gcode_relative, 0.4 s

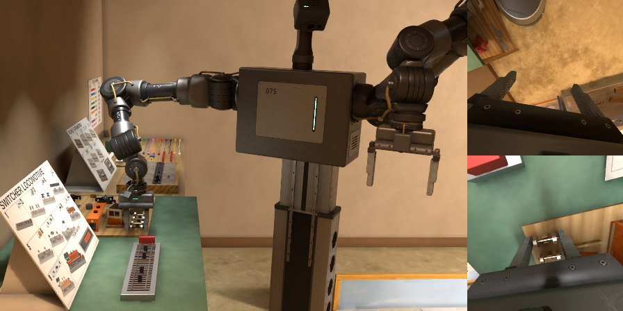R 261 -466 25, 0 0 -100, 53 -85 0, 51. L 440 366 349, 0 0 -100, 0 100 0, 110. Base. Camera 1477 489 605, -88 -44 -21, -45 89 4

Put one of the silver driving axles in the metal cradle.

T1 G91 G1 X19.0 Y15.8 Z34.2 A0.0 B0.0 C0.0 S39.8
